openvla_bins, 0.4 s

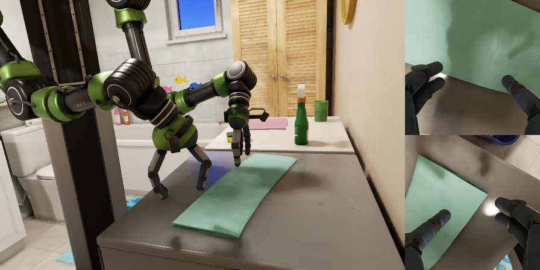R -43 109 606, 11 96 25, -98 15 -14, 60, tips 0 -39 146, 12 38 146, -12 38 146. L 113 60 852, 8 97 23, -32 25 -92, 78, tips 0 49 146, 12 -47 147, -12 -45 146. Camera 1191, -9 -97 -25

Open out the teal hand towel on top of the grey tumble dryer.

128 128 128 128 128 128 122 128 128 128 128 128 128 128 128 128 160 101 177 123 75 115 121 128 123 128 128 132 128 128 131 128
